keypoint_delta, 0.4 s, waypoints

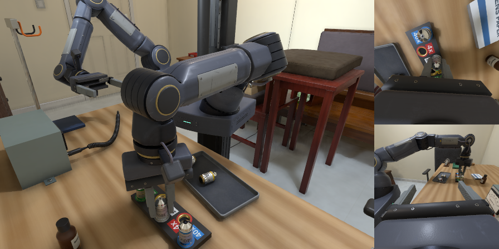R -247 221 695, 83 7 -56, -55 -7 -83, 110. L -53 332 318, 0 100 0, -96 0 -29, 22. Camera 370, -1 45 89, 100 1 0

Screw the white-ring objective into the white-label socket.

R500500500500500501500500501 L499501501506500522495500478
